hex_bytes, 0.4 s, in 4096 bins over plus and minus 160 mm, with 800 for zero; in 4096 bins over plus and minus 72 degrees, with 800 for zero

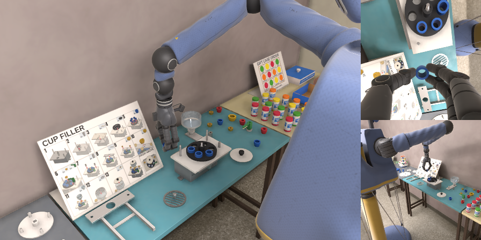R -67 757 1072, 0 100 0, 45 1 -89, 20, tips 0 -22 176, 15 22 178, -15 21 178. Base. Camera 961, -1 52 86, 100 1 0

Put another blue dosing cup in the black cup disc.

CBF8657D77FD809696F6A800800800800800800800800800800800800
